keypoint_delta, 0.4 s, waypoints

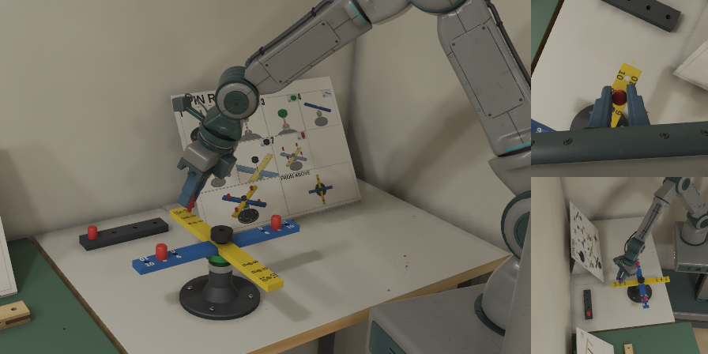R -111 493 1133, -37 91 18, 42 -1 91, 17. Camera 641, 2 37 93, 100 -5 0

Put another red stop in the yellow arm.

R500502500507501514493501484
